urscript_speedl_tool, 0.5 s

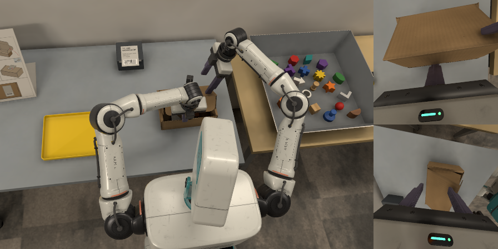R 165 1072 751, -26 97 -3, 16 1 -99, 82. L 82 1158 624, -2 99 16, 99 0 16, 0. Base. Camera 1250, 7 89 46, 100 -8 0

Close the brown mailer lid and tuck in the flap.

speedl(in_tool([0.030, 0.050, 0.129, 0.00, 0.10, 0.00]), a=5) # right
rq_move(89) # right
speedl(in_tool([-0.033, 0.000, -0.057, 0.00, 0.01, 0.00]), a=5) # left
rq_move(255) # left
set_base([0.000, 0.000, 0.000])
